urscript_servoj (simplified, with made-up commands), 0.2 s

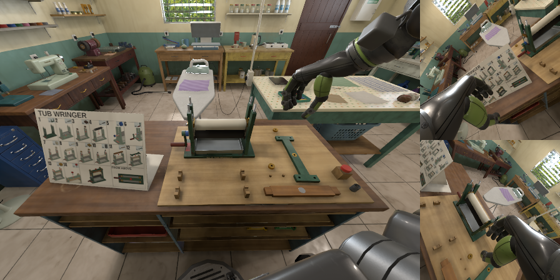R joints 139 81 -92 118 104 -93 26, 351 -328 343, 0 0 -100, 97 26 0, 34, tips 15 22 125, 21 72 125, 4 71 125, -12 72 121, -27 74 109. L joints 82 74 -27 118 97 -107 28, 353 330 342, 0 0 -100, -97 26 0, 44, tips 15 -18 124, 21 -76 126, 4 -77 125, -13 -77 122, -28 -79 109. Torso joints 431. Base. Head -16 42. Camera 102 -22 527, 71 -20 -67, -27 -96 0
right: servoj([2.4173, 1.4206, -1.5971, 2.0654, 1.8143, -1.6266, 0.4544])
right: rq_move(164)
right: set_thumb([0.015, 0.022, 0.125])
right: set_index([0.021, 0.072, 0.125])
right: set_middle([0.004, 0.071, 0.125])
right: set_ring([-0.012, 0.072, 0.121])
right: set_little([-0.027, 0.074, 0.109])
left: servoj([1.4287, 1.2831, -0.4691, 2.0605, 1.6849, -1.8724, 0.4944])
left: rq_move(139)
left: set_thumb([0.015, -0.018, 0.124])
left: set_index([0.021, -0.076, 0.126])
left: set_middle([0.004, -0.077, 0.125])
left: set_ring([-0.013, -0.077, 0.122])
left: set_little([-0.028, -0.079, 0.109])
set_torso([0.431])
set_base([0.000, 0.000, 0.0000])
set_head([-0.2769, 0.7327])

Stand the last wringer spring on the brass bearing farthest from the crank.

right: servoj([2.4150, 1.4345, -1.5982, 2.0590, 1.8137, -1.6263, 0.4364])
right: rq_move(165)
left: servoj([1.4455, 1.2622, -0.4760, 2.0670, 1.6789, -1.8885, 0.5141])
set_base([-0.002, -0.019, -0.0280])
set_head([-0.2796, 0.7327])
